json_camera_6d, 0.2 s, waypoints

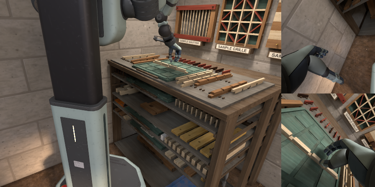R 203 -206 1083, -2 91 42, 85 -20 49, 22, tips 13 22 105, 20 56 105, 5 57 105, -8 34 55. L -438 218 1123, -4 88 47, 19 46 -87, 81, tips 13 10 103, 18 -89 104, 3 -89 105, -11 -90 102. Base. Camera 1150, 3 -92 -40
{"right": {"position": [0.203, -0.206, 1.083], "rotation": [-0.533, -0.365, 0.764, 0.846, -0.203, 0.493], "gripper": 0.022, "thumb": [0.013, 0.022, 0.105], "index": [0.020, 0.056, 0.105], "middle": [0.005, 0.057, 0.105], "ring": [-0.008, 0.034, 0.055]}, "left": {"position": [-0.438, 0.218, 1.123], "rotation": [0.981, -0.052, 0.185, 0.188, 0.464, -0.866], "gripper": 0.081, "thumb": [0.013, 0.010, 0.103], "index": [0.018, -0.089, 0.104], "middle": [0.003, -0.089, 0.105], "ring": [-0.011, -0.090, 0.102]}, "base": [0.000, 0.000, 0.000]}

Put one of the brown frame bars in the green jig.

{"right": {"position": [0.222, -0.208, 1.067], "rotation": [-0.418, -0.386, 0.822, 0.908, -0.154, 0.389], "gripper": 0.023, "thumb": [0.013, 0.022, 0.105], "index": [0.020, 0.056, 0.105], "middle": [0.005, 0.057, 0.105], "ring": [-0.008, 0.033, 0.054]}, "left": {"position": [-0.438, 0.218, 1.123], "rotation": [0.981, -0.051, 0.185, 0.188, 0.464, -0.866], "gripper": 0.081, "thumb": [0.013, 0.010, 0.103], "index": [0.018, -0.089, 0.104], "middle": [0.003, -0.089, 0.105], "ring": [-0.011, -0.090, 0.102]}, "base": [0.000, 0.000, 0.000]}
